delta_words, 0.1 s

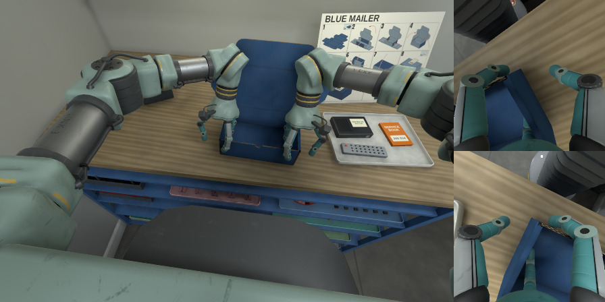R 213 520 364, 1 93 -36, -97 9 23, 75, tips 0 -45 146, 39 22 147, -39 25 147. L -26 529 411, -15 93 -32, -98 -10 17, 76, tips 0 46 146, 39 -23 146, -39 -26 147. Base. Head 7 55. Camera 1430, 0 82 57, 100 0 0

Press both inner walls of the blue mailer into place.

R right 5 down 5 near 3 cw 5 close 2t500500500i500500500m500497500 L left 4 away 1 ccw 1 close 1t500500500i500500500m500504499 B500500500 E501499
